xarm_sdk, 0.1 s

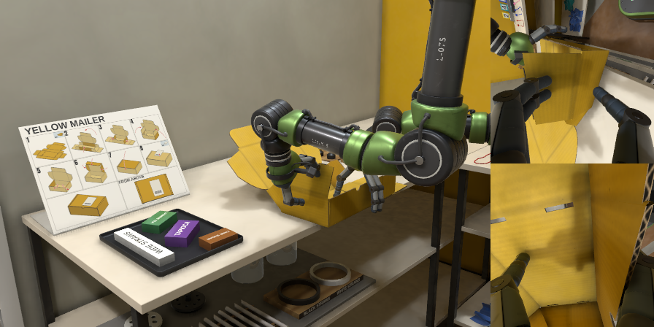R 443 -54 814, 1 14 -99, -100 8 0, 124, tips 0 -74 143, 12 66 146, -12 68 147. L 456 144 905, 10 -78 -61, -3 61 -79, 63, tips 0 41 145, 12 -39 147, -12 -39 147. Base. Camera -307 1022 1306, 72 -64 -28, -67 -74 -5
right.set_servo_cartesian([443.2, -53.8, 814.0, 179.9, 8.0, -94.4])
right.set_gripper_position(837)
right.move_thumb(0.0, -74.3, 143.0)
right.move_index(11.5, 66.3, 146.4)
right.move_middle(-11.5, 67.6, 147.0)
left.set_servo_cartesian([455.9, 143.9, 904.9, -127.8, 2.4, -174.4])
left.set_gripper_position(422)
left.move_thumb(0.0, 40.8, 145.4)
left.move_index(11.5, -38.6, 146.8)
left.move_middle(-11.5, -39.4, 146.6)
base.move(0.0, 0.0, 0.0)

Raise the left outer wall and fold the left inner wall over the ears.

right.set_servo_cartesian([440.6, -54.8, 804.5, 176.9, 7.9, -94.7])
right.set_gripper_position(736)
right.move_thumb(0.0, -69.1, 145.2)
right.move_index(11.5, 65.6, 147.0)
right.move_middle(-11.5, 67.1, 147.3)
left.set_servo_cartesian([457.5, 141.9, 904.3, -128.0, 2.1, -174.4])
left.set_gripper_position(431)
left.move_thumb(0.0, 41.1, 145.0)
left.move_index(11.5, -41.1, 147.3)
left.move_middle(-11.5, -39.8, 146.6)
base.move(0.1, -0.1, 0.0)
